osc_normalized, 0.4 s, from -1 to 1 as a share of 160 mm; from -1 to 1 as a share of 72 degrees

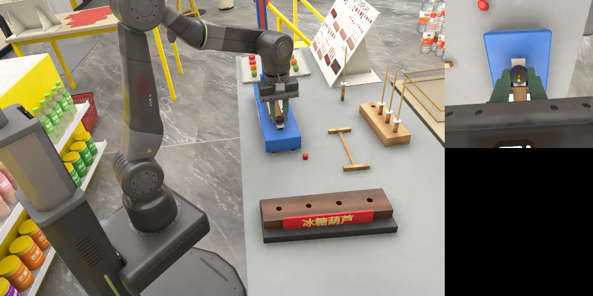R 477 -173 94, 0 0 -100, -75 66 0, 25. Base. Camera -206 -726 664, 50 63 -60, 70 -70 -15

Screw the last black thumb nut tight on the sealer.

[0.000, -0.001, 0.000, 0.000, 0.002, -0.076, 1.00, 0.000, 0.000, 0.000]
